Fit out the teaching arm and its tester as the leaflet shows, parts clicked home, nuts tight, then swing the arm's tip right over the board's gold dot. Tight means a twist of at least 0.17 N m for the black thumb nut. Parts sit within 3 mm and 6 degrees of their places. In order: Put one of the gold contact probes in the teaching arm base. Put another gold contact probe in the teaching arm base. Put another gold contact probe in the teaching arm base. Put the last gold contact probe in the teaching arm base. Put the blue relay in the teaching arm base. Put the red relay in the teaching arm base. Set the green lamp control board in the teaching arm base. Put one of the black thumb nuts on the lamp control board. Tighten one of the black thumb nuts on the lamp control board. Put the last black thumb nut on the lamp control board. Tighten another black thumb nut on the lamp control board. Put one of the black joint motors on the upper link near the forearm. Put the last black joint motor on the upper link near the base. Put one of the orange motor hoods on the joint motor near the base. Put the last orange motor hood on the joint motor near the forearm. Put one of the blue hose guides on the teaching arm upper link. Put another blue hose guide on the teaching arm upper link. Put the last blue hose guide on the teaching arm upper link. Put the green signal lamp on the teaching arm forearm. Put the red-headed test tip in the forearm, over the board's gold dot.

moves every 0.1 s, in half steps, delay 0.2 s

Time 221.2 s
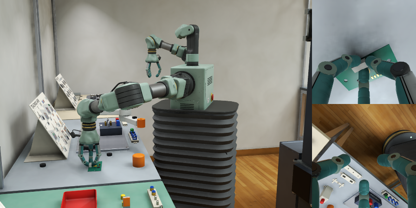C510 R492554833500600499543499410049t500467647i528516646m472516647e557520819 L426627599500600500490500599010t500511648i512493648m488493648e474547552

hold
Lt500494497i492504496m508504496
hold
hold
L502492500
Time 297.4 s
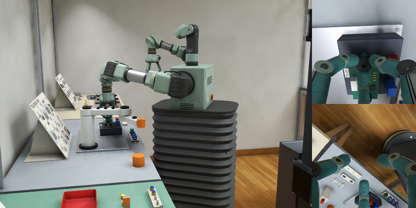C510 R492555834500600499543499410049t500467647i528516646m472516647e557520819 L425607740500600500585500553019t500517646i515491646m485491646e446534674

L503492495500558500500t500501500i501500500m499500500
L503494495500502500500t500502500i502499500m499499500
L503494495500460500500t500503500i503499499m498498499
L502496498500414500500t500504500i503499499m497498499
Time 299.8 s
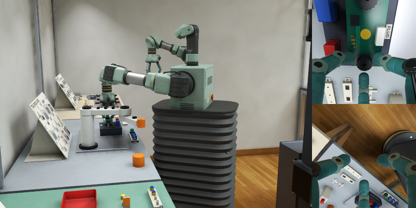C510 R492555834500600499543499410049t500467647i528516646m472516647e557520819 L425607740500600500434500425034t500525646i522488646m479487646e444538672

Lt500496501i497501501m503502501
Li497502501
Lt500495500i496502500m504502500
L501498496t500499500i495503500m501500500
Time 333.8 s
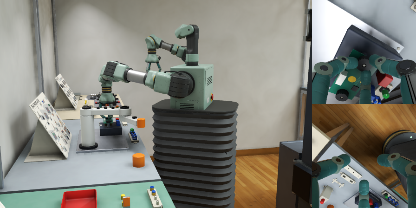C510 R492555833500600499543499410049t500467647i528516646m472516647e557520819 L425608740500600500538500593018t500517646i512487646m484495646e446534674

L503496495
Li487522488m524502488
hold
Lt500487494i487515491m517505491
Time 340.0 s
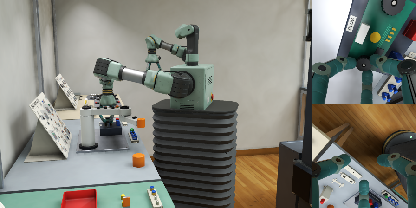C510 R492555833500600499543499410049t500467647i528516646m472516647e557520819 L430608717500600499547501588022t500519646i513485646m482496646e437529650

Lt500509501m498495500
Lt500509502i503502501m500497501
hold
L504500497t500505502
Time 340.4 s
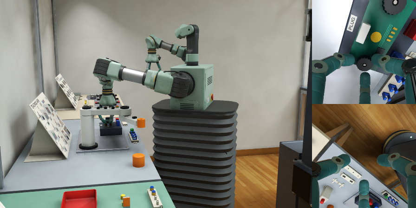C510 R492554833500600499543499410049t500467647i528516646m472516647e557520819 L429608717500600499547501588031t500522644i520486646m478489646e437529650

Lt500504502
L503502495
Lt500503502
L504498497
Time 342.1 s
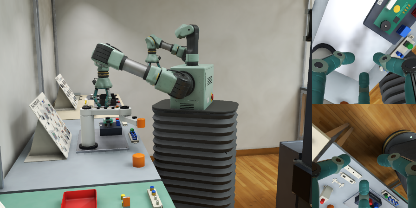C510 R492554833500600499543499410049t500467647i528516646m472516647e557520819 L427580697500600500526500596034t500525647i522487647m479488647e441510628

L479444331500448498500
L479450329500448500500
L479454329498446500500
L479458327498446500500
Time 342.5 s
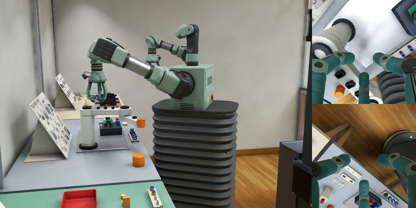C510 R492555833500600499543499410049t500467647i528516646m472516647e557520819 L423569672500600500499500600034t500525647i522487647m479488647e446506605

L479462327498446500500
L479464327500446500500
L479468327500446500500
L476470325500446500500
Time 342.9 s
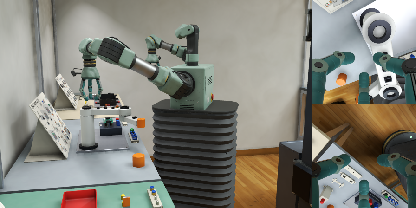C510 R492555833500600499543499410049t500467647i528516646m472516647e557520819 L419562645500600500470500595034t500525647i522487647m479488647e456506585

L476474325498446498500e550532427
L476476325498446498500e544538436
L477478331498448498500e538536447
L479482343498452500500e529532458
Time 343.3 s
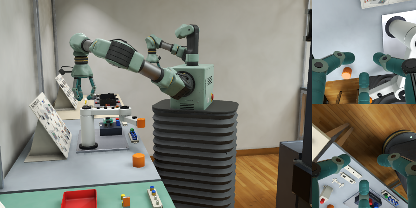C510 R492554833500600499543499410049t500467647i528516646m472516647e557520819 L415558618500600501444499583034t500525647i522487647m479488647e466510570

L484486373498460500500e520522472
L490490406498470500500
L495492446
L498494474
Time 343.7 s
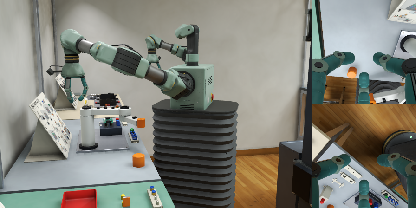C510 R492554833500600499543499410049t500467647i528516646m472516647e557520819 L412555594500600501424500565034t500525647i522487647m479488647e472516561

L500496490
hold
hold
hold
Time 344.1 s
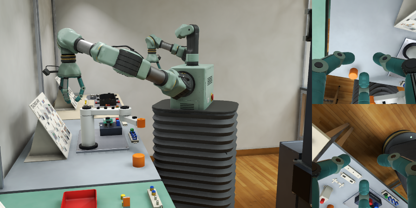C510 R492554833500600499543499410049t500467647i528516646m472516647e557520819 L411555587500600501419500559034t500525647i522487647m479488647e473516560

hold
hold
L502498502
L503498504
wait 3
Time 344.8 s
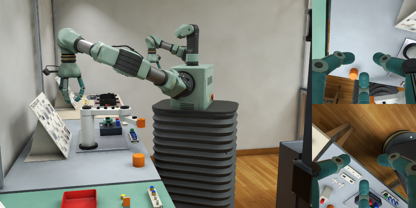C510 R492554833500600499543499410049t500467647i528516646m472516647e557520819 L411555587500600500419500559034t500525647i522487647m479488647e473516560

hold
B500499502
B499496507
B499492514
B498488522
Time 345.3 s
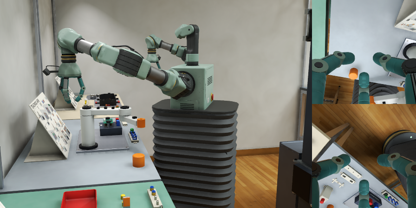C510 R491554833500600499544500410049t500467647i528516646m472516647e556520819 L411555587500600500419500559034t500525647i522487647m479488647e473516560

B497484530
B496480538
B496476545
B496473552
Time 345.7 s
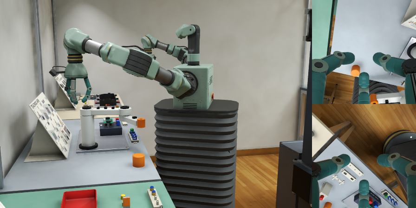C510 R483554833500600499550500413049t500467647i528516646m472516647e550520823 L420555582500600500415500553034t500525647i522487647m479488647e482516560

L502496502 B496469558
B495466564
B495463569
B495461574
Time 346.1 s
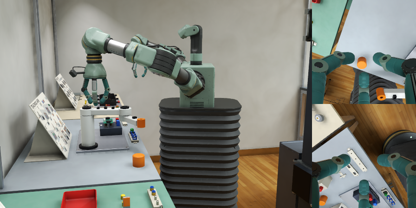C510 R465554831500600499563500422049t500467647i528516646m472516647e534520832 L442555573500600501408500539034t500525647i522487647m479488647e505516561

B495459577
B495457581
B495455583
B494454586
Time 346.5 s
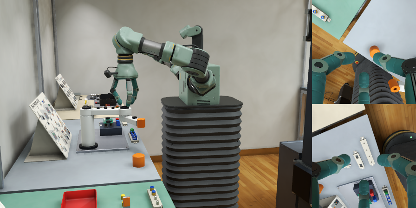C510 R440554825500600499578500438049t500467647i528516646m472516647e508520839 L474555568500600501402500518034t500525647i522487647m479488647e537516569

B494454587
B494454587
B495454586
B495454585
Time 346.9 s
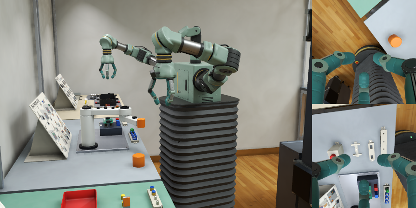C510 R414554810500600499591499459049t500467647i528516646m472516647e476520841 L511554570500600501400500493034t500525647i522487647m479488647e571516586

B495455584
B494457581
B495459578
B495460574
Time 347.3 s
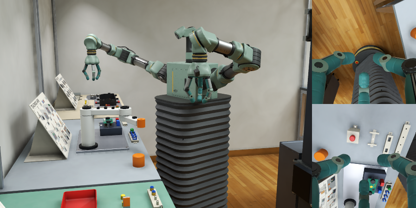C510 R393555790501600500598499483049t500467647i528516646m472516647e445520836 L545554581500600500405500469034t500525647i522487647m479488647e600516612

B495463570
B495466564
B496469558
B496472552
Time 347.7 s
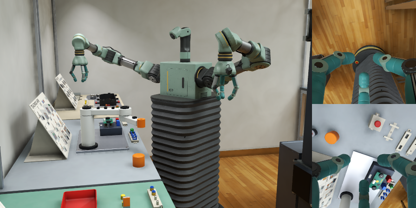C510 R379555769501600500600499504049t500467647i528516646m472516647e420520824 L572554597500600500414500449034t500525647i522487647m479488647e620516640

B496476546
B496479539
B497483531
B498488524
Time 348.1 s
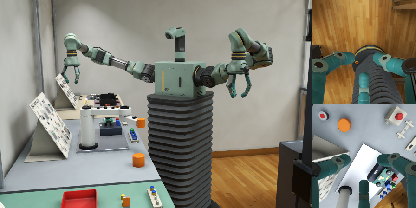C510 R372555753501600500598499518049t500467647i528516646m472516647e404520813 L588554611500600500422500437034t500525647i522487647m479488647e630516662

B499492516
B499496508
hold
hold
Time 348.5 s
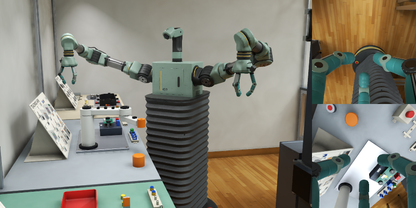C510 R370555746501600500597499525049t500467647i528516646m472516647e397520807 L595554618500600500426500433034t500525647i522487647m479488647e634516673

hold
hold
hold
R490508512500504500500
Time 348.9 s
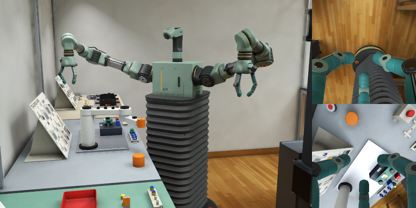C510 R370554746501600500597500525049t500467647i528516646m472516647e397520807 L596555618500600500426500432034t500525647i522487647m479488647e634516674

R477520522500506500500
R454542542500514500500
R433564558500520500500
R413584574500526500500
R403596583500528500500
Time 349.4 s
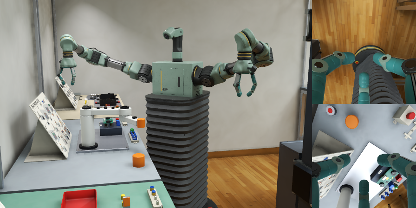C510 R367557748501600500598500522049t500467647i528516646m472516647e396522808 L595555618500600500426500433034t500525647i522487647m479488647e634516674

R399604586500530502500
R399610586500530502500
R403614585500528502500
R405616583500528502500
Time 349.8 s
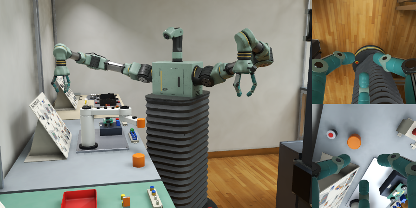C510 R353571760501600500600499508049t500467647i528516646m472516647e395531813 L595554618500600500426500433034t500525647i522487647m479488647e634516674

R410622580500526502500
R415626573500526502500
R428628563501522504500
R440624551501518504500
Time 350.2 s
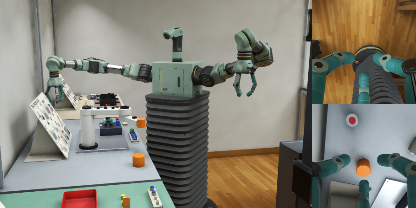C510 R337590773501600500600499492049t500467647i528516646m472516647e394538813 L595554618500600500426500433034t500525647i522487647m479488647e634516674

R459604535501512504500
R477576520
R491544510498504502500
R499520504
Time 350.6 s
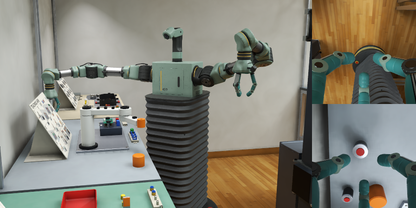C510 R327610781501600500598499482049t500467647i528516646m472516647e392545806 L595554618500600500426500433034t500525647i522487647m479488647e634516674

hold
hold
hold
hold
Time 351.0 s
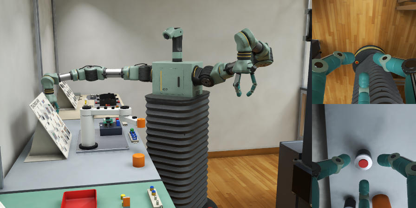C510 R325616783500600500598500480049t500467647i528516646m472516647e392548804 L595554618500600500426500433034t500525647i522487647m479488647e634516674

hold
hold
R504496501
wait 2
R504496499
hold
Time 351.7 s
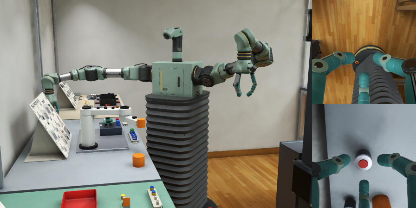C510 R326616783500600500598500480049t500467647i528516646m472516647e392548805 L595554618500600500426500433034t500525647i522487647m479488647e634516674

hold
hold
R502510500t500503500i498499501m502499500
R501524496t500505499i494497499m507496498
R501536496t500502500i498499500m502499500
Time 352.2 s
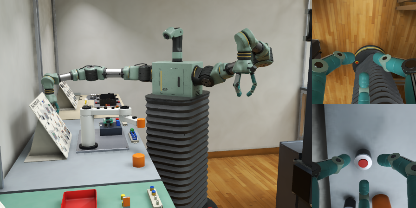C510 R326616782500600500598500480049t500467647i528516646m472516647e392547805 L595554618500600500426500433034t500525647i522487647m479488647e634516674

R500538498
R502528500
hold
hold
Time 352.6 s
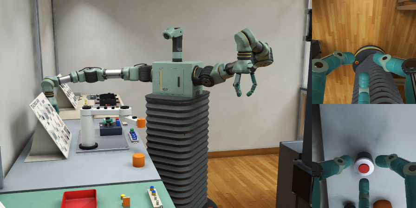C510 R325622782500600500598500480043t500470647i525514646m475515647e392550803 L595554618500600500426500433034t500525647i522487647m479488647e634516674

Rt500504500i497498500m504498500
Rt500505500i496498500m505497500
Rt500505500
Rt500505500i496498500m505497500
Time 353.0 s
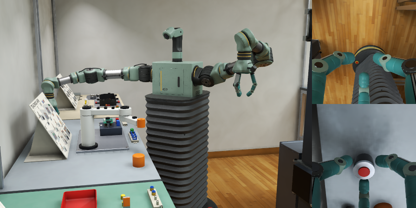C510 R325623782500600500598500480040t500472647i524514646m476514647e392551802 L595554618500600500426500433034t500525647i522487647m479488647e634516674

Rt500505500i496498500m505497500
R502496502t500501500m505497500
Rt500504499i496498499m505497498
Rt500511495i487492494m513492493
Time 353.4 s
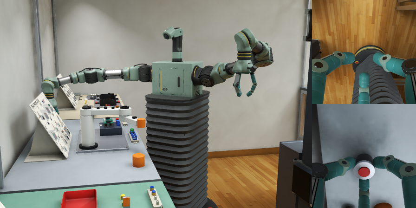C510 R325623782500600500598500480031t500476647i521512647m481511647e392551802 L595554618500600500426500433034t500525647i522487647m479488647e634516674

Rt500518491i479488488m521488487
Rt500514493i483490491m517490490
Rt500513494m516490491
hold
hold
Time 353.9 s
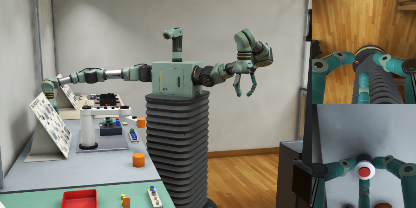C510 R325623782500600500598500480028t500478646i520511646m482511646e392551802 L595554618500600500426500433034t500525647i522487647m479488647e634516674

R502490502
R506484499500498500500
R518474487500494500500
R536466472500490500500
R562454447500482500500
R587444426500476500500t500515494i481489490m518489490
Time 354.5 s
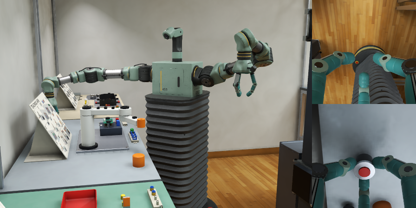C510 R326621781500600500598500481028t500478646i520511646m482511646e392550803 L595554618500600500426500433034t500525647i522487647m479488647e634516674

R608436405500468500500t500517493i479488488m521488488
R618432395500464500500t500519491i477487486m523487486
R625430387500462500500e503474506
R627430387500462500500e498472486
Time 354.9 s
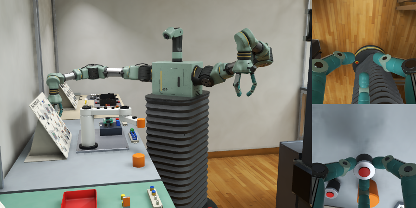C510 R339613769500600500600500495028t500478646i520511646m482511646e394546812 L595554618500600500426500433034t500525647i522487647m479488647e634516674

R629432387500462500500e495470472
R629432387500462498500e492468455
R629434389500462498500
R629434387500460498500
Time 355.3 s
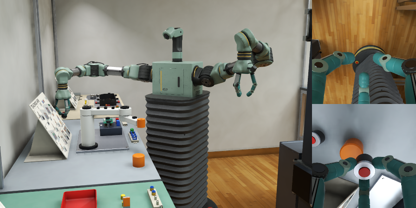C510 R358603751499600500599501515027t500478646i520511646m482511646e394542813 L595555618500600500426500433034t500525647i522487647m479488647e634516674

R629436387500460498500
R629436387500460498500
R629436387500462500500
R629438387500462500500
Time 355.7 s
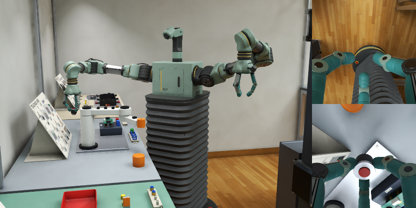C510 R378593733500600500593500536027t500478646i520511646m482511646e393537804 L595554618500600500426500433034t500525647i522487647m479488647e634516674

R629438387500462500500e514450378
R629440387500460498500e523448370
R629440387500462498500
R629442385498460498500
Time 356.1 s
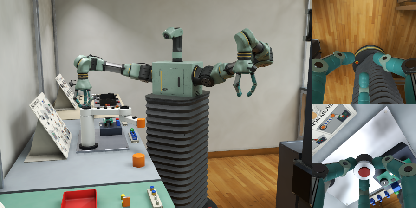C510 R398584715499600500584500554027t500478646i520511646m482511646e393530787 L595555618500600500426500433034t500525647i522487647m479488647e634516674

R629442385498462498500
R631444386498460500500
R631446386500460500500
R631448386500460500500
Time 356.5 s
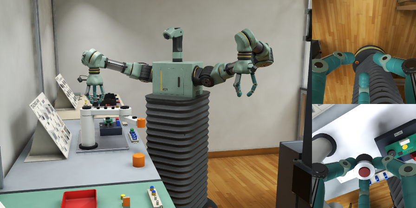C510 R418575696500600500571500571027t500478646i520511646m482511646e398522767 L595555618500600500426500433034t500525647i522487647m479488647e634516674

R631452385500460498500
R631454385498460498500
R627462389498462498500
R618472397498464500500
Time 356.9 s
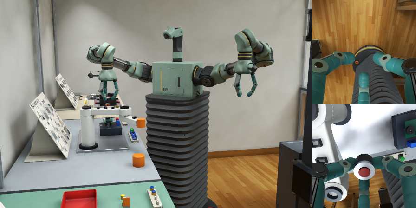C510 R438568677500600501553499584027t500478646i520511646m482511646e410515745 L596555618500600500426500433034t500525647i522487647m479488647e634516674

R594488419498472500500
R566504444498480500500
R535510470
hold
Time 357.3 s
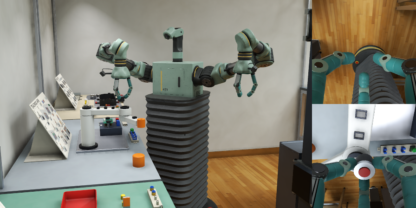C510 R456564661500600501537500593027t500478646i520511646m482511646e428512728 L596555618500600500426500433034t500525647i522487647m479488647e634516674

hold
hold
hold
hold
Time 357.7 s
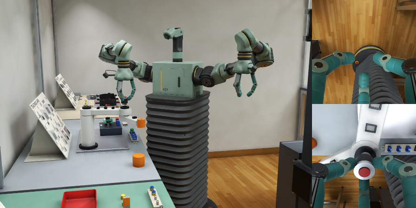C510 R459566658500600500534500594027t500478646i520511646m482511646e432513724 L595555618500600500426500433034t500525647i522487647m479488647e634516674

R501496504
hold
R497496507
hold
R497496507
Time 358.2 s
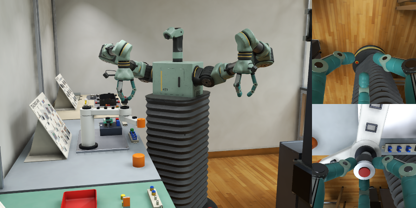C510 R459566658500600500534500594027t500478646i520511646m482511646e432513724 L596555618500600500426500433034t500525647i522487647m479488647e634516674

hold
hold
R499502506
R499508506
R499514506
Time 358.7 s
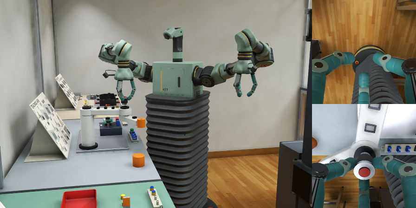C510 R459565659500600500534500594027t500478646i520511646m482511646e432513724 L596555618500600500426500433034t500525647i522487647m479488647e634516674

R499514504
R501514504
R501512504
hold
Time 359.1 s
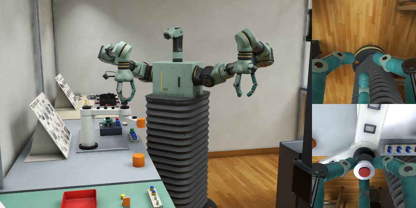C510 R459567659500600500534500594027t500478646i520511646m482511646e431514724 L596555618500600500426500433034t500525647i522487647m479488647e634516674

hold
hold
hold
hold
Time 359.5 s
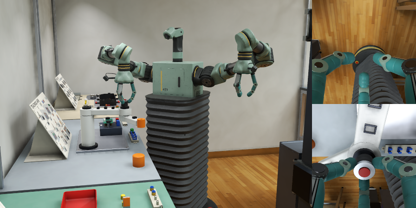C510 R459569659500600500534500594027t500478646i520511646m482511646e430515724 L596555618500600500426500433034t500525647i522487647m479488647e634516674

R499506504
R499514504
R499520504
R499524504
R499526504
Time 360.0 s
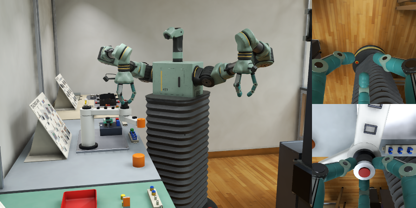C510 R459570659500600500534500594027t500479646i520511646m482511646e430515724 L596555618500600500426500433034t500525647i522487647m479488647e634516674

R499524504
R498516502
R497506505
R497500505
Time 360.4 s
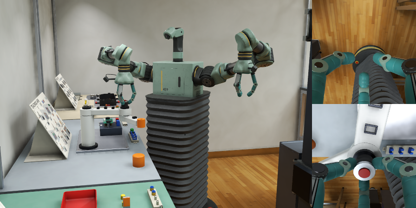C510 R459571659500600499534501594027t500479646i520511645m482511646e430516724 L596555618500600500426500433034t500525647i522487647m479488647e634516674

R499494504
R499492504
hold
hold
